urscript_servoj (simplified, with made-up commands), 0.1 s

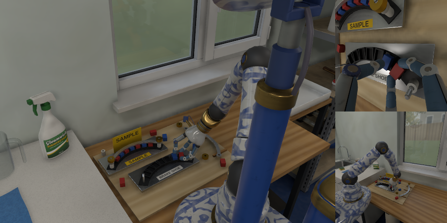R joints 48 44 20 114 41 33 50, 480 -96 62, 27 50 -82, -42 -71 -57, 30, tips 0 -22 147, 21 11 147, -20 11 147. Torso joints 568. Base. Camera -281 491 905, 69 -47 -55, -56 -83 1
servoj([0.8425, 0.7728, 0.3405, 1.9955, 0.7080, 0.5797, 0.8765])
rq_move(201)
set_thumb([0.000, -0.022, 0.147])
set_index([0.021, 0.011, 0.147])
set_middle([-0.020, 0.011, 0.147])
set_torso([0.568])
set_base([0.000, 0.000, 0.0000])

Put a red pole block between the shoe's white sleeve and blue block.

servoj([0.8422, 0.7717, 0.3397, 1.9973, 0.7078, 0.5799, 0.8775])
rq_move(219)
set_thumb([0.000, -0.027, 0.147])
set_index([0.008, 0.013, 0.141])
set_middle([-0.011, 0.011, 0.142])
set_base([0.000, 0.000, 0.0002])
